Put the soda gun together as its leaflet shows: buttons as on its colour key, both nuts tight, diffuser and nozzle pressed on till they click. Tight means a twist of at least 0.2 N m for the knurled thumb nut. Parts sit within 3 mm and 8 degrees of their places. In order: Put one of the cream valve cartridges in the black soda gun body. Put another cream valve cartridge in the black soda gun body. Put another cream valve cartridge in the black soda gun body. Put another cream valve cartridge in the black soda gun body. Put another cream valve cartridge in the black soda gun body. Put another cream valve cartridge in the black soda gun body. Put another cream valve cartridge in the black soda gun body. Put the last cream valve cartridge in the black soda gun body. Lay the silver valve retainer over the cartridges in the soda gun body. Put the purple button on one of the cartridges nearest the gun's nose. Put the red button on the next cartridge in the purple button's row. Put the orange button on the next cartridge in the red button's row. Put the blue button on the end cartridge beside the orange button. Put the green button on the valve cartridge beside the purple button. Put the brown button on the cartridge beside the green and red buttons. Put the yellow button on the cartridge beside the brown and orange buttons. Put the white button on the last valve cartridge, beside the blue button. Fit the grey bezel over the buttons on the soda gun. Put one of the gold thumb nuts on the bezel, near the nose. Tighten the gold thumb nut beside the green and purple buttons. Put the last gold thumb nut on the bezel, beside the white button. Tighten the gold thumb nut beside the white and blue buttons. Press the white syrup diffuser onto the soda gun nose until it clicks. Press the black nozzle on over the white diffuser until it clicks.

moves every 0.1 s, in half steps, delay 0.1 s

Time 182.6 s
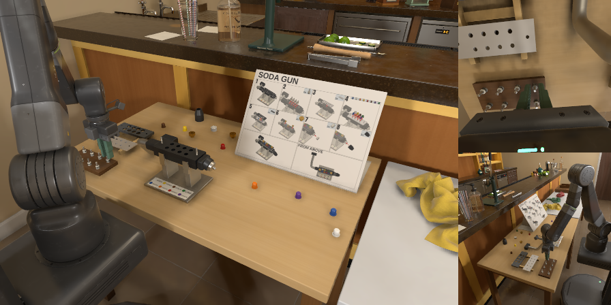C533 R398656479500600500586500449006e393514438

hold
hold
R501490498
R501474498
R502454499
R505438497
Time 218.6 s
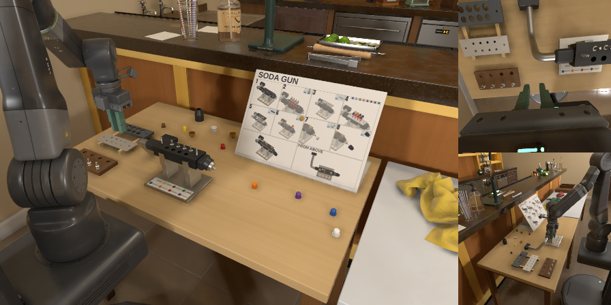C533 R414625468501600500586499449020e407500404

R407536507
R423560507
R446582505
R468586501
R485576500
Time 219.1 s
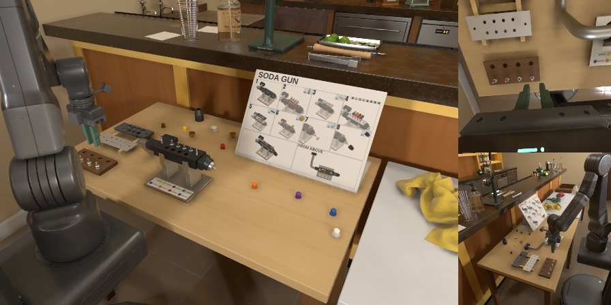C533 R393640469501600499586499449020e397504416

R496558501
R500542500
R501526498
hold
hold
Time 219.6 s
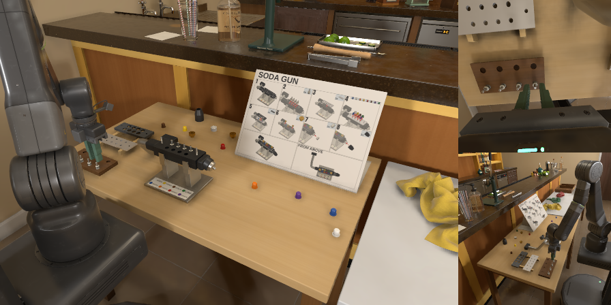C533 R392653470500600499586499449020e390510430

hold
hold
hold
R502500499
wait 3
R501504498
R501510498
R502514499
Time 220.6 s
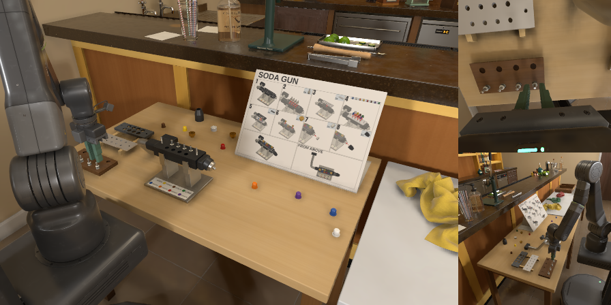C533 R392653470500600500586500449020e390511430

R502514499
R501508498
hold
hold
hold
